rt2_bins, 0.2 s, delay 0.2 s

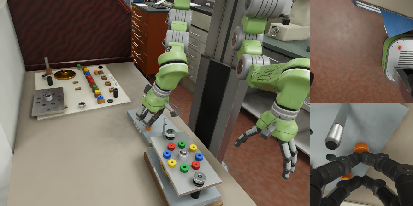R 519 113 53, 7 -34 -94, 98 20 0, 0, tips 17 -7 146, 18 5 145, -18 6 147, -18 -6 146. L 355 467 74, 0 0 -100, 0 -100 0, 126, tips 18 74 147, 18 -74 147, -18 -74 147, -18 74 147. Base. Camera 914 590 520, -57 -63 -53, -77 64 7

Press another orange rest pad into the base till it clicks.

0 128 127 125 128 128 128 255 128 128 128 128 128 128 128 128 128 128 128 128 128 128 128 128 128 128 0 128 128 128 128 128 128 128 128 128 128 128 128 128 128 128
